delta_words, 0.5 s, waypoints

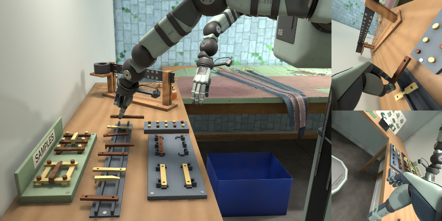R 144 332 1063, 1 100 0, -38 1 -92, 81, tips 13 -10 103, 18 89 104, 3 90 105, -11 90 102. L -147 344 920, -31 95 -4, 17 1 -99, 1, tips 12 -29 105, 13 -49 106, 6 -37 57, -9 -35 51. Base. Camera 399, 0 34 94, 100 -1 0

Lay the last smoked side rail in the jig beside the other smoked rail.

R right 0 L right 77 up 1 near 65 tipaway 1 ccw 33 tipright 1 close 1t501493498i501507498m500500500r500500500 B500500500
